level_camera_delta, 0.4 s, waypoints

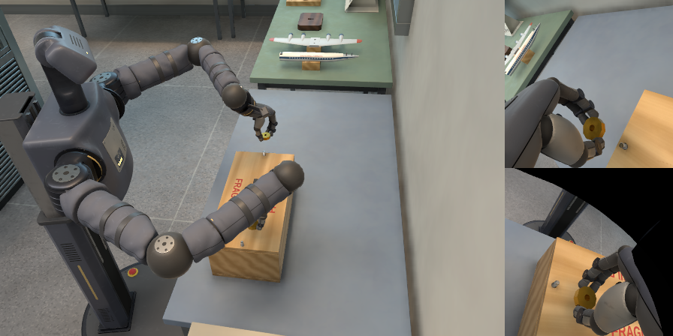R -63 853 759, 1 100 1, -88 0 48, 23, tips 15 25 124, 24 62 125, 6 64 125, -10 42 56, -22 42 51. L -17 849 1142, 0 100 0, -68 0 -73, 24, tips 16 -26 124, 24 -65 125, 7 -64 125, -10 -42 56, -22 -42 51. Base. Camera 1054, -5 66 75, 100 7 0

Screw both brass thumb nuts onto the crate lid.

R502500504500500500485t501515496i499493498m500494498r500500500l501500500 L502501505500500500485t501486496i499507498m500508497r500500500l500500500 B479500470
